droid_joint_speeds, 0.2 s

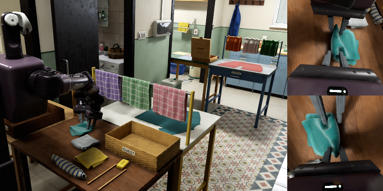R joints 80 -18 -138 32 -54 47 77, 520 51 26, -27 13 -95, 93 -20 -29, 25. L joints 73 8 -127 22 -63 69 16, 541 142 30, -36 -56 -75, -93 20 30, 26. Torso joints 791. Base. Camera -503 -1172 839, 75 57 -34, 61 -79 3

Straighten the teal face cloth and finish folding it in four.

[0.28, 0.14, 0.21, 0.29, -0.17, -0.06, -0.08, 0.77, 0.20, 0.10, -0.20, 0.11, 0.00, 0.21, 0.02, 0.77, -0.001, 0.000, 0.000, 0.00]
